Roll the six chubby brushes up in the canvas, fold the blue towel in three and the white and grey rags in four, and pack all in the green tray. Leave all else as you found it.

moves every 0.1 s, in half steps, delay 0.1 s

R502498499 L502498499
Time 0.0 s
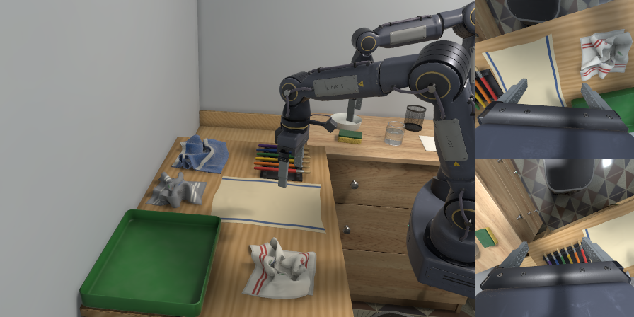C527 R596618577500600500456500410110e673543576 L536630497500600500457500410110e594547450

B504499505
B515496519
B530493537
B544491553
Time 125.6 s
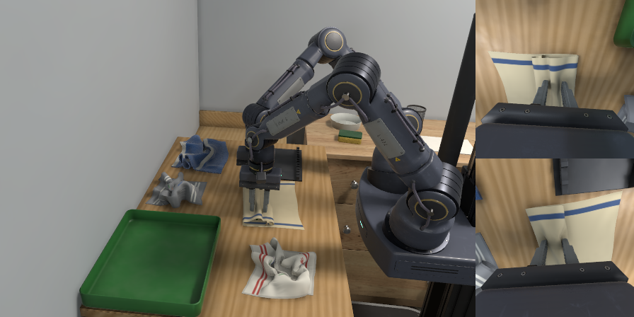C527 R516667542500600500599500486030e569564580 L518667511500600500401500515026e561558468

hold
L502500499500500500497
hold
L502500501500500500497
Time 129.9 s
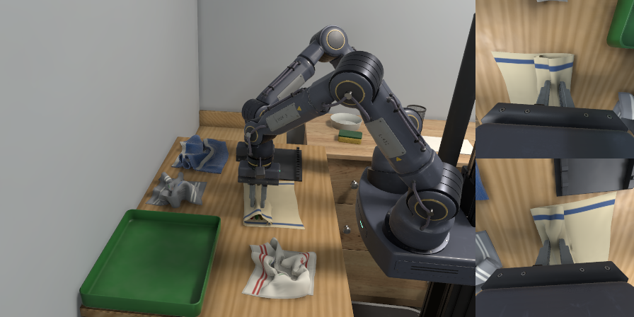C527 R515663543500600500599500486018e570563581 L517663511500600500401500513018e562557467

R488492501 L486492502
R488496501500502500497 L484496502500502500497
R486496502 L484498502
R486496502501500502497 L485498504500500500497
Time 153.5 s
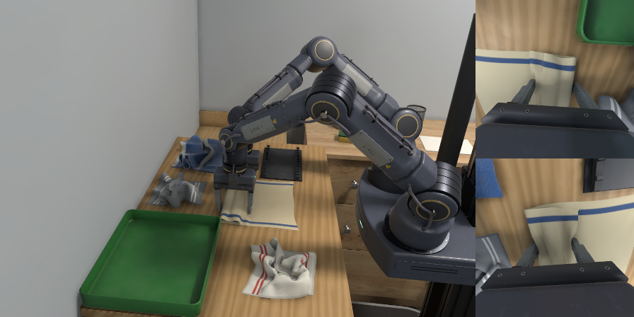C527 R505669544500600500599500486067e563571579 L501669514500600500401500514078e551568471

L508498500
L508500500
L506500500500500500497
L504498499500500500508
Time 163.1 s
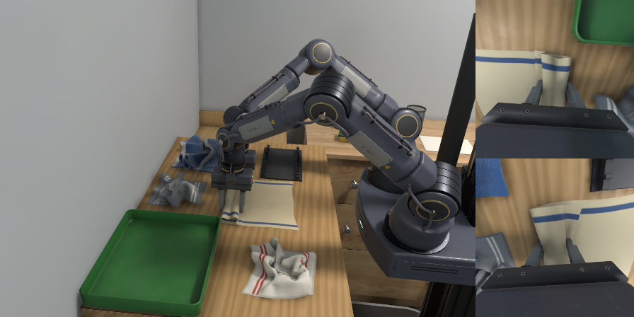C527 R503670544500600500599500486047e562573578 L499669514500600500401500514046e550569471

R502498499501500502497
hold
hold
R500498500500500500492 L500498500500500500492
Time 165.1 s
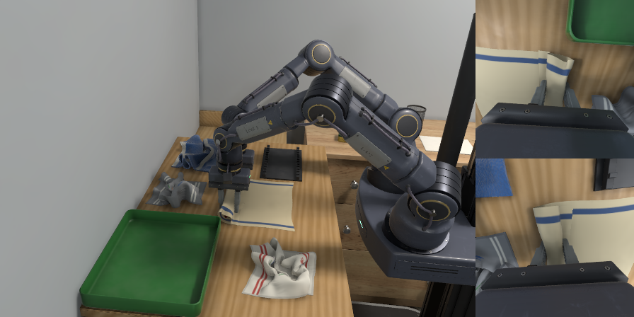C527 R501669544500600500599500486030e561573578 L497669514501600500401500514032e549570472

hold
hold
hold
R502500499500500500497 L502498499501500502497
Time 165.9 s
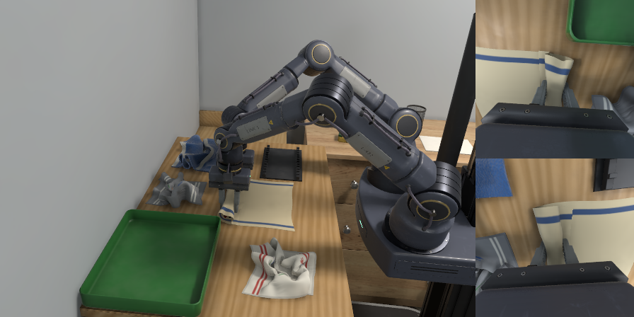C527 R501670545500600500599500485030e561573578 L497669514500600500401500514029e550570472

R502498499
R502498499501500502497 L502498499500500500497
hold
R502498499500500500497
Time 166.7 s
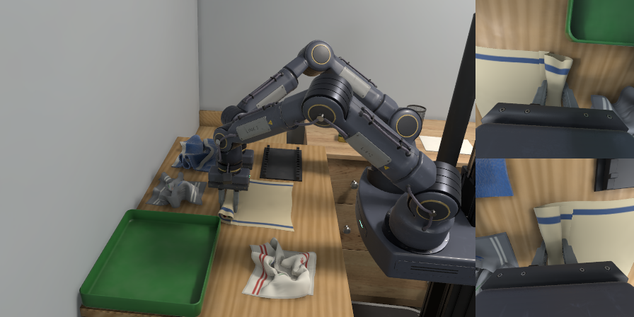C527 R501669545500600500599500486027e561574578 L497669514500600500401500514027e549570472

L502498499500500500497
hold
hold
hold
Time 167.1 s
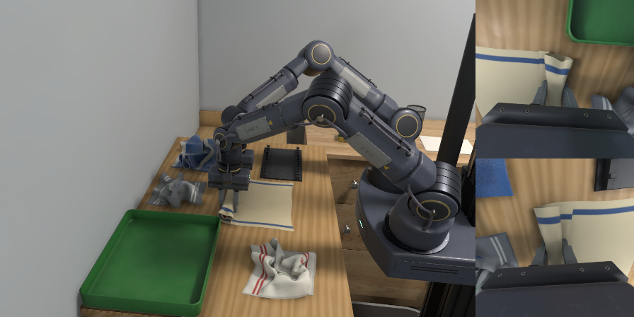C527 R501669544500600500599500486027e561574578 L497669514500600500401500514027e549570472

hold
hold
hold
Le502500514
L502500501e508494529
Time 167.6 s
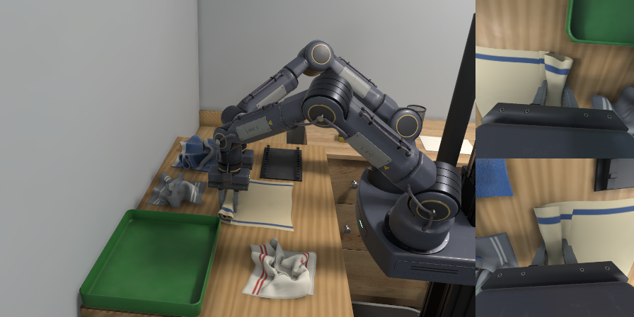C527 R501669544500600500599500486027e561574578 L497669514500600500401500514027e549570472

Le513490540
Le514490544
Le515492546
L502498499e516494545
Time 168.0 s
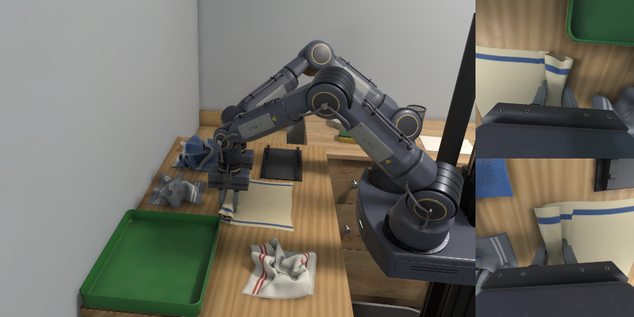C527 R501669545500600500599500486027e561573578 L497669514500600500401500514027e553567481

Le516498545
R502498499499500502500 Le514498536
R502498499499500504500 L502498499499502504500
R502496499500500508500 L502496499500502508500
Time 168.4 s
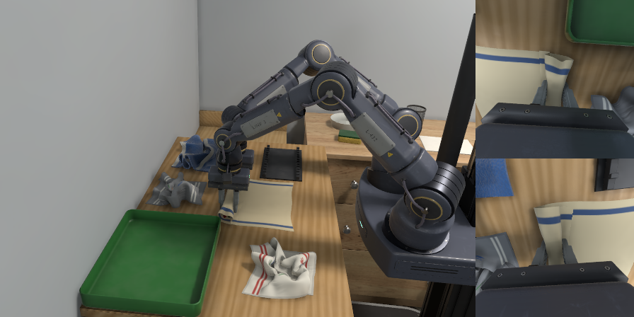C527 R501669545499600500599501486027e562573578 L496669514499600500401499514027e557566488

R504496499502500514500 L504496499502500514500
R504494499503500520500 L504494499503500520500
R506492498504500522500 L506494498504500522500
R504492499503500526500 L504492499502500524500
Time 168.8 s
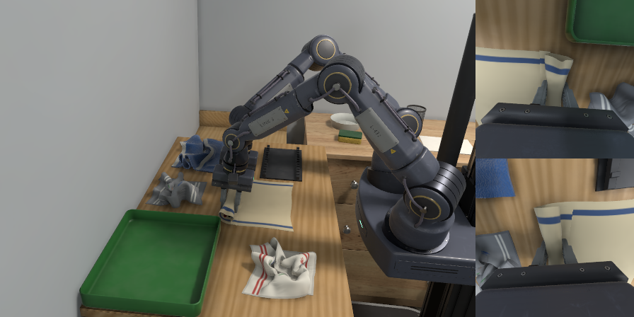C527 R501669544487599502598514486027e565568578 L497669514487599502402486514027e561561488

R504494499503500526497 L504492499503500526500
R504494501503500526500 L504492501503500528500
R504492501505500526500 L504492499503500526500
R504492499505500528500 L504494499503500526500
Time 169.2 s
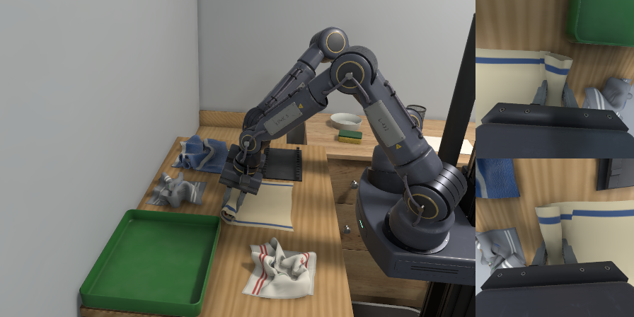C527 R502668544470595504594530486027e570563575 L497668514470595504406470513027e566558489

R504492499505500528500 L504494499503500526500
R504494499503500526500 L504494499503500526500
R504494499503500526500 L504494499503500526500
R504494499502500524500 L504494499503500526500
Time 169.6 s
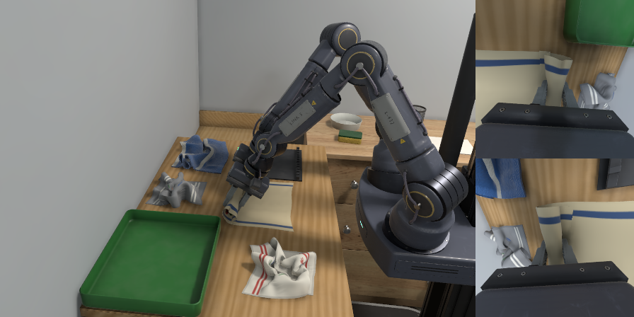C527 R502667544453588507587548487027e575557566 L498667514453588507413452512027e573555494

R504494499503500520500 L504494499503500520500
R502494501503502520500e527498410 L504496499503500518500
R504496501503502518500 L504498499502500516500
R507498502503502518500e506504476 L504496501501500518500
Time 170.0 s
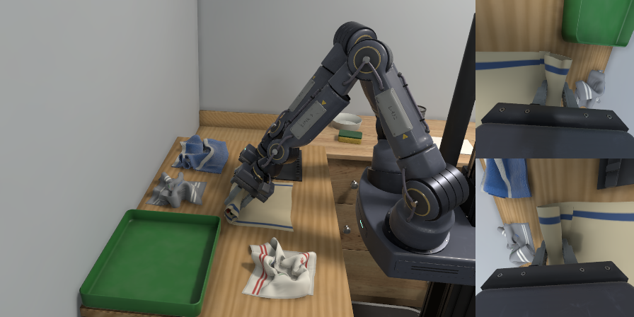C527 R502666544440580509579560489027e581554548 L498666514441580509421440511027e578555502

R504496501503500518500 L504496499501500520500
R502496501502500522500 L504494499502500522500
R502494501502500524500 L502494499502500524500
R504494499503500526500 L504494499503500526500
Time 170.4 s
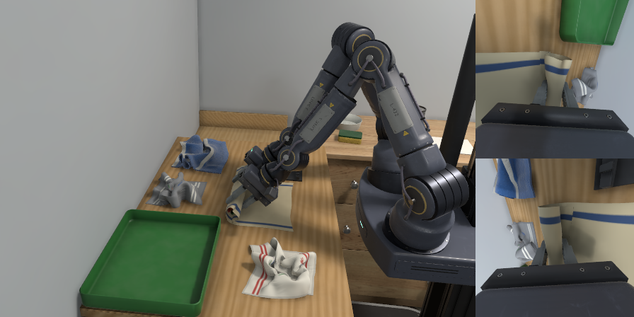C527 R503665544428569511568573490027e579556552 L499665514428569510432427510027e585560515

R504494499503500528500 L504494499503500526500e516536550
R503494497503500526500 L505496496502500524500
R503496497504500522500 L503496497504500522500e505532534
R504496499502500516500 L504496499503500518500e499522519
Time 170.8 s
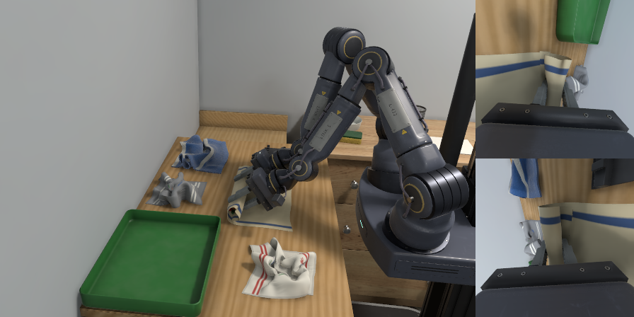C527 R504665544417555512554584492027e574559553 L499664514417555512446416508027e588567524

R504496499501500512500 L504498499501500512500
L502498499e494504502
L502498499501500502500e495500497
Le495500497
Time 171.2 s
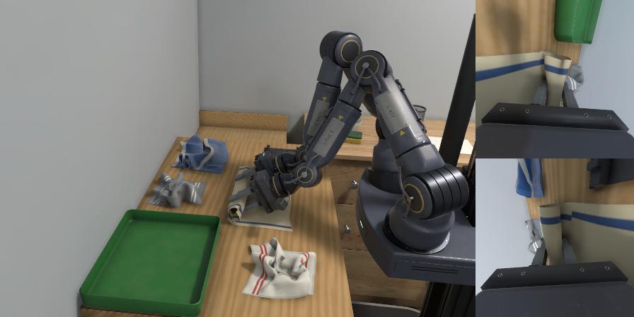C527 R504664544414550512550587492027e573560552 L499664514414550512450414507027e588569525

hold
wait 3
R502494499 L502494499
R502490499 L502490499
R502486499 L502486499
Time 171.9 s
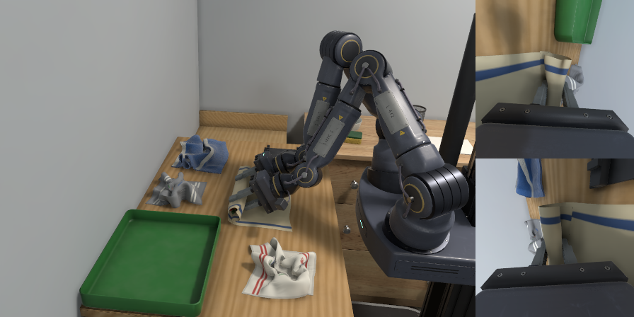C527 R504664544414550512550586492027e573560552 L499664514414550512450413507027e588568525

R502484499 L502484499
R502482499 L502482499
R502482499 L502482499
R502484499 L502484499
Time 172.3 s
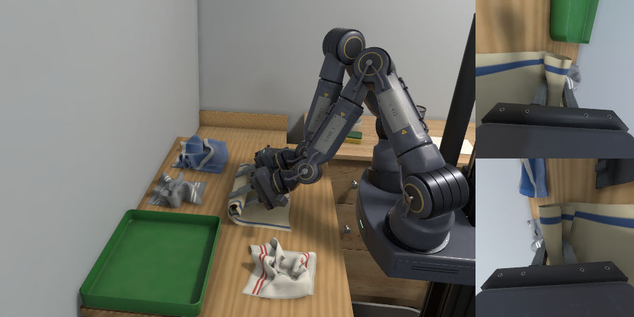C527 R504661544414550512550586492027e575558553 L499661514414550512450413507027e589566524

R502488499e509494495 L502490499
L502492499
R502496499
hold
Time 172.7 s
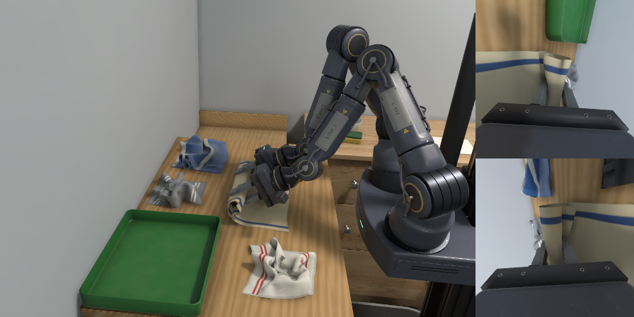C527 R504659544414550512550586492027e577556553 L500659514414550512450413507027e590564522

hold
hold
R502500499 L502500499
R502502499 L502502499
R500506500 L502506499
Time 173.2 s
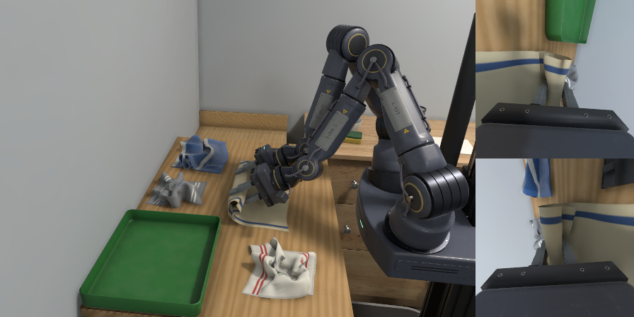C527 R504659544414550512550586492027e577557553 L500659514414550512450413507027e590565523

R500510500 L500510500
R502514499 L502514499
R502516499 L502516499
R502514499 L502514499
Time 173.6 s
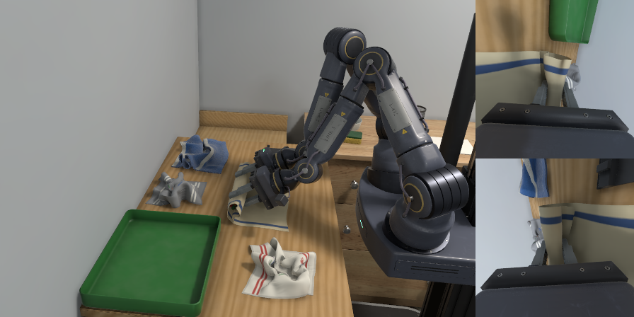C527 R504662544414550512550586492027e575558552 L500662514414550512450413507027e589566524

R502510499 L502512499
R502506499 L502508499
R502504499 L502504499
hold
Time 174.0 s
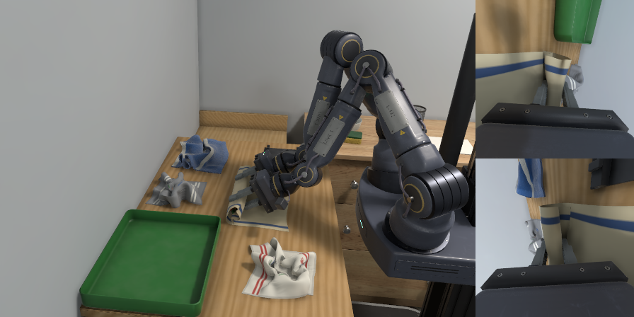C527 R504664544414550512550586493027e573560552 L499664514414550512450413507027e588569525

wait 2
R502498499500500500510
R500496500500500500509
hold
R500494500
R502494499
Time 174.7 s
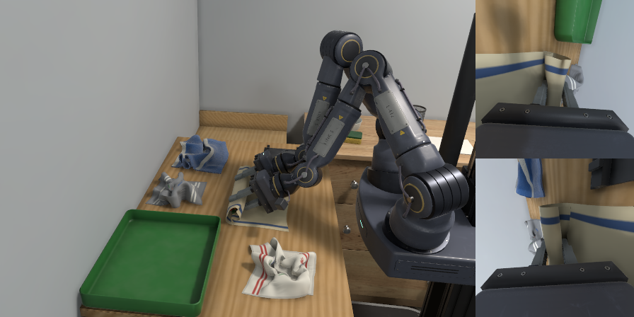C527 R504664544415550512550586493034e573560552 L499664514414550512450413507027e588569525

R508494498
R514492496
R520488497
R524486498e511490509
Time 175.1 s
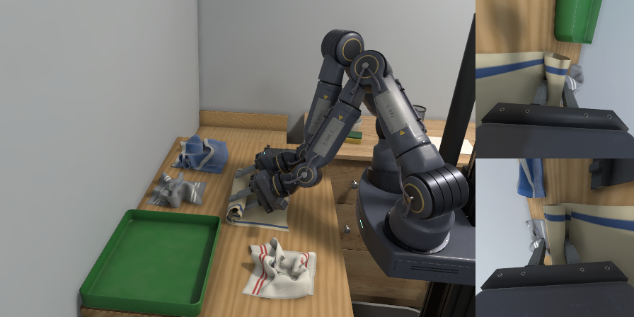C527 R505663544414550512550586492036e575558552 L499664514414550512450413507027e588569525

R528484497e508490521
R530484496e511488518
R530484496
R526486495
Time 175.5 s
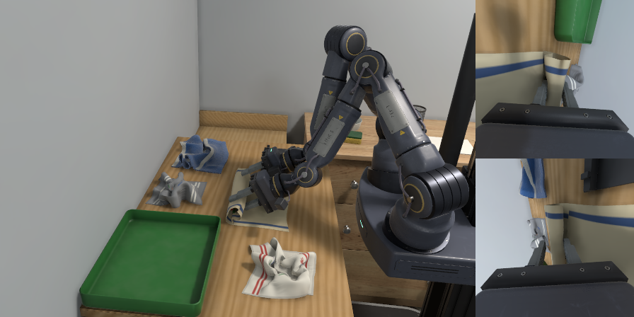C527 R511660543415550512550586492036e578556555 L499664514414550512450413507027e588569525

R522486496
R516490498
R510494497
hold
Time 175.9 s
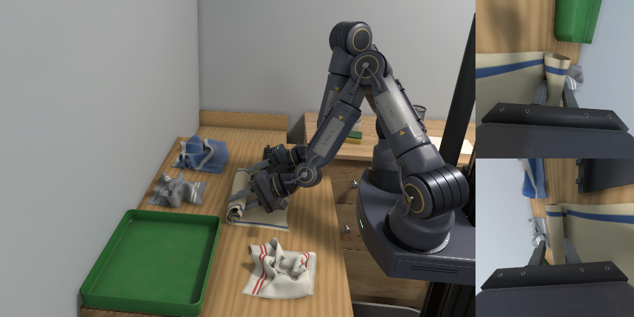C527 R514658543414550512550586492036e580554555 L499664514414550512450413507027e588569525

R504498499
hold
hold
R500498500499500498520
R500498500500500492500
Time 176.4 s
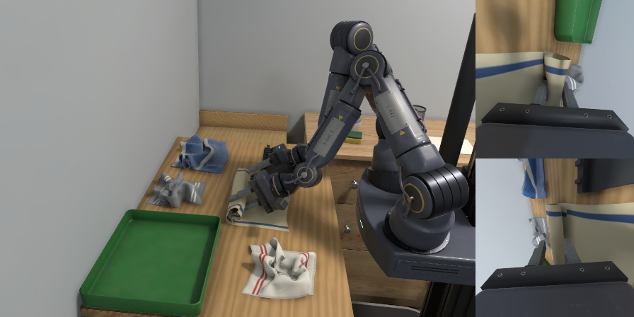C527 R515657543414550512550586492036e580554555 L499664514414550512450413507027e588569525

R498496501500500484500
R498494501498500476500
R496490501496500470500
R496490501495500466500
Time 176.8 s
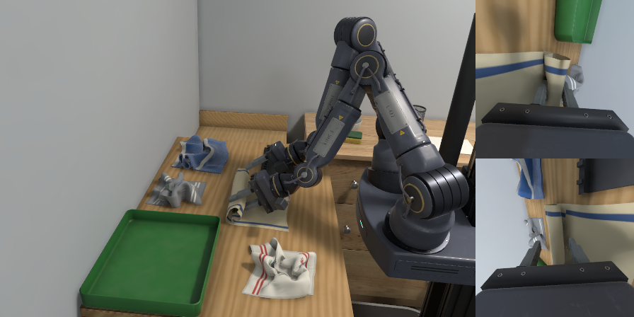C527 R514657543422562512561579491056e586549559 L499664514414550512450413507027e588569525

R498492501495500466500
R498492499496500470500
R493490498496500470500e502498524
R491492498495500468500e479508560
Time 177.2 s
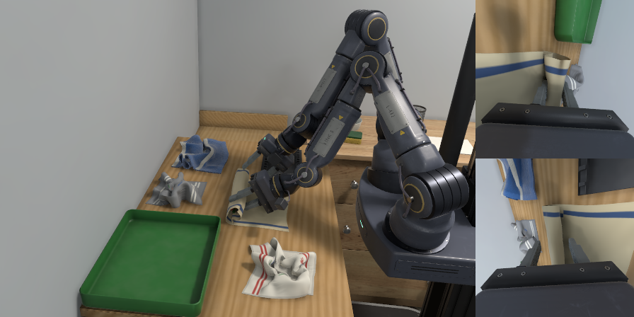C527 R513655543436576510576565489056e591547559 L499664514414550512450413507027e588569525

R492494502494500464500e467518571
R494496502495500460500e464524559
R494496500495498460500
R493496498496498462500
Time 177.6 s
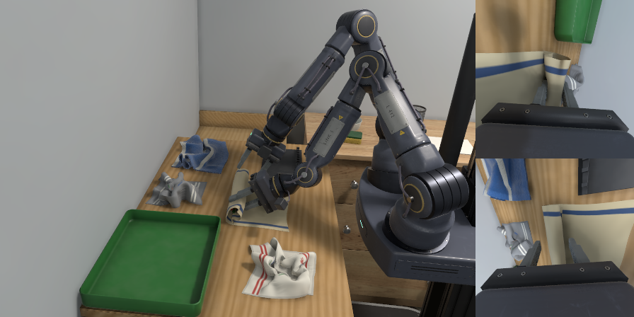C527 R511654543460592506591540486056e584551573 L499664514414550512450413507027e588569525

R494496500494498464500
R494498500494500464500
R490498501494500462500
R489498499496500462500
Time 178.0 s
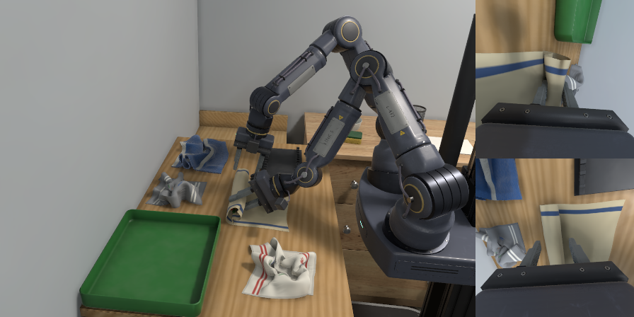C527 R509653544486599502598514486056e575559577 L499664514414550512450413507027e588569525

R490498501496500464500
R492500500496500464500
R490500501494500462500
R490502501494500462500
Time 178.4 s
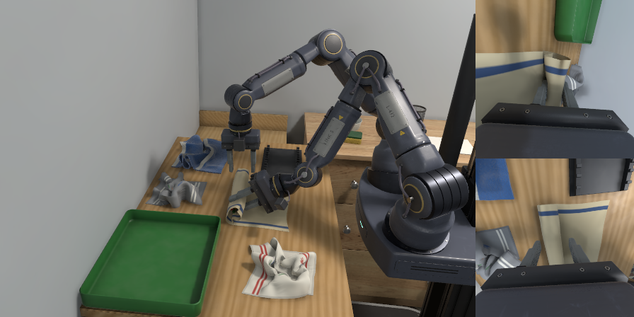C527 R506653544513599498598487486056e564570576 L499664514414550512450413507027e588569525

R490504501496500464500
R492504500496500464500
R494504502495500466500
R498508501497500472500
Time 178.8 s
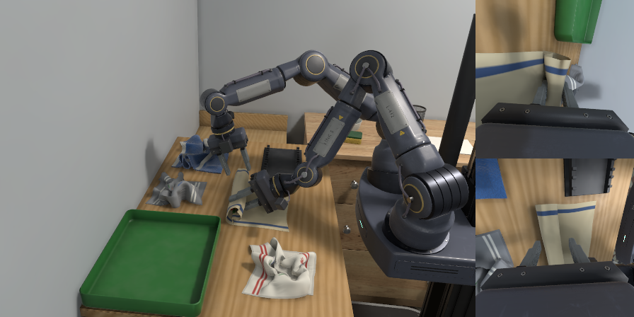C527 R504654544539592494591461487056e553586570 L499664514414550512450413507027e588569525

R504514499499500482500
R510518497500500492500
R514522498
R516522498
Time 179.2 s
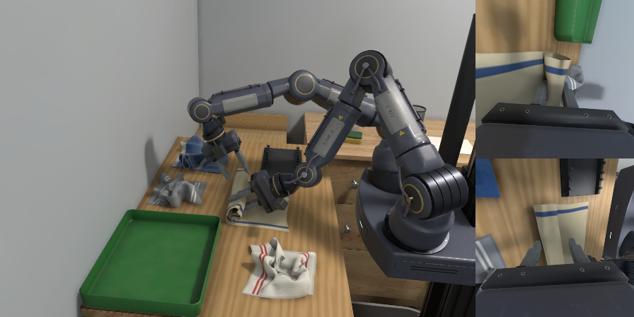C527 R504657544549587493586450488056e550593568 L499664514414550512450413507027e588569525

R518522497
R516522498
R514522498
R512520499
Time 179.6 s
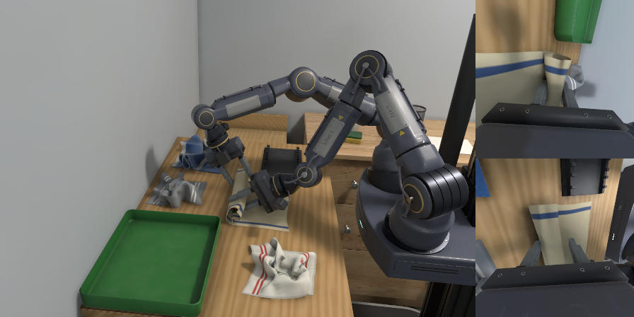C527 R507662544549587493586450488056e551592570 L499664514414550512450413507027e588569525

R510514499
R508508498
R506504498
R504502499
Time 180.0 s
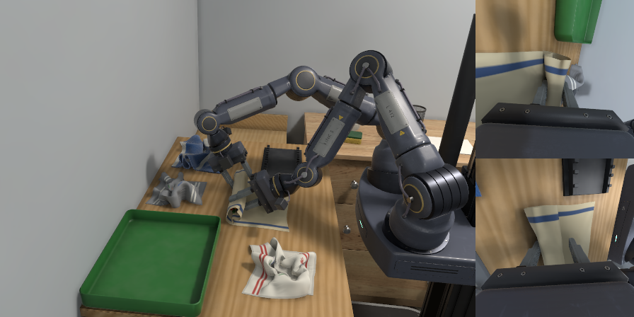C527 R509665543549587493586450488056e551591571 L499664514414550512450413507027e588569525

hold
hold
R502498499501500502510
R500498500501500504500
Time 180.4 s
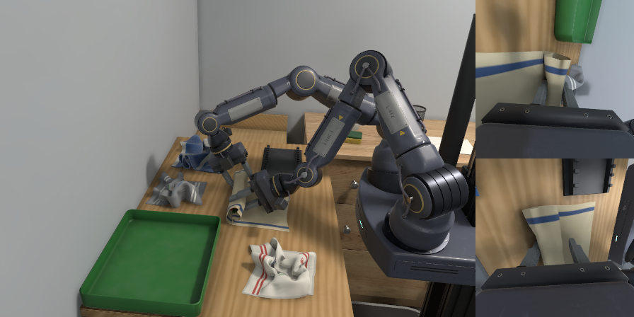C527 R509666543549587493586450488056e551591571 L499664514414550512450413507027e588569525

R500498500502500508500
R499498498501500512500
R494500500503500518500
R494500502503500520500
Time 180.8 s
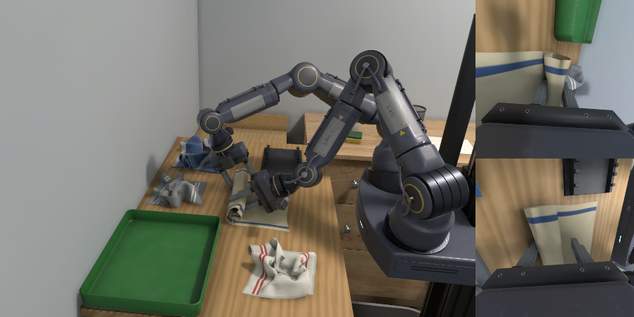C527 R508666543543590494589456487066e553586573 L499664514414550512450413507027e588569525

R494496502502500522500
R496496499502500522500
R496498499503500520500
R496500499503500520500
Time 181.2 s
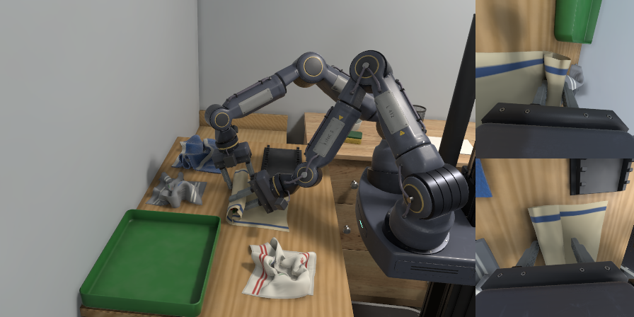C527 R507665544531595495594469487066e556581574 L499664514414550512450413507027e588569525

R496502501502500522500
R498506501502500522500
R499510498504500522500
R499512498503500520500
